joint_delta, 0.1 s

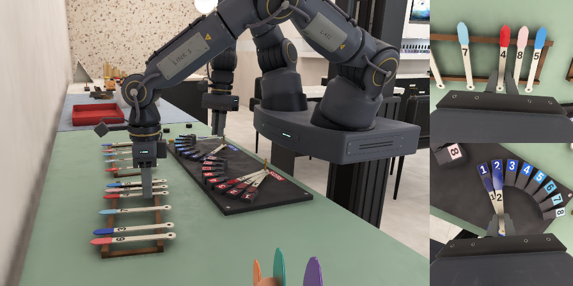R joints -26 35 -13 136 -54 12 35, 319 -115 75, 11 7 -99, 54 -84 0, 12. L joints 3 65 12 69 -39 54 17, 590 144 26, 0 0 -100, -21 -98 0, 17. Torso joints 533. Base. Camera 701 832 330, -35 -90 -27, -93 36 1

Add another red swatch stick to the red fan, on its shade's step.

R497503494502496494502488 L500499500501500500500483 B500500500
